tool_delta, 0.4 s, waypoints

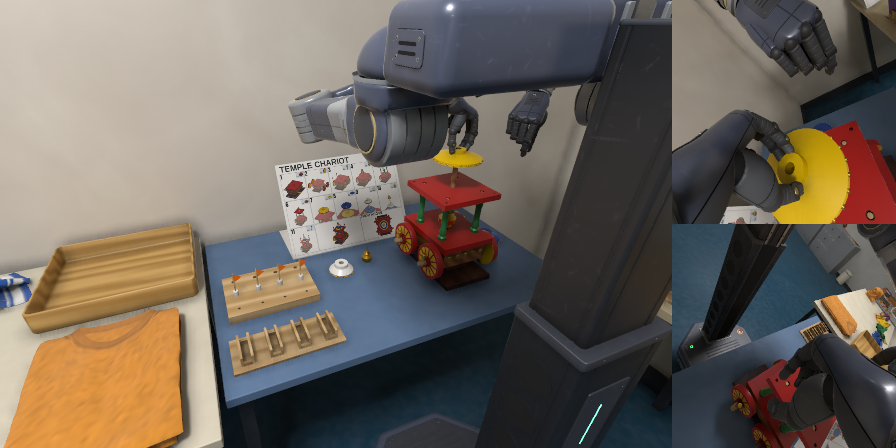R 488 303 908, 0 100 0, -63 0 -78, 14, tips 15 26 124, 15 68 125, 7 43 74, -10 40 66, -22 39 59. L 323 300 931, 1 100 2, -81 2 -59, 32, tips 15 -17 125, 24 -64 125, 7 -64 126, -10 -42 56, -22 -42 51. Base. Camera 625, -1 49 87, 100 2 0

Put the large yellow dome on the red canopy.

R500500500500500500500t500500500i500500500m500500500r500500500l500500500 L500501545500500500485t501476495i498510497m499513495r500500500l501500501 B500500500
